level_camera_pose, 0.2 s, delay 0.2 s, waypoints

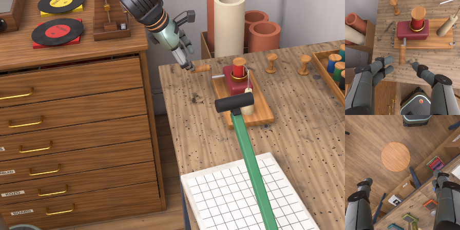R -257 461 148, 0 100 0, 60 0 80, 126, tips 0 -75 146, 12 74 147, -12 74 147. L -4 639 954, 44 87 24, 14 19 -97, 39, tips 0 29 146, 12 -27 147, -12 -27 147. Camera 1624, -5 66 75, 100 7 0
R436615287500600500560500580126t500500500i500500500m500500500 L499660488544587524514519403039t500500500i500500500m500500500

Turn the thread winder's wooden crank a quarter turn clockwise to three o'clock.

L504668491544587524514519403025t500493499i500507499m500507499
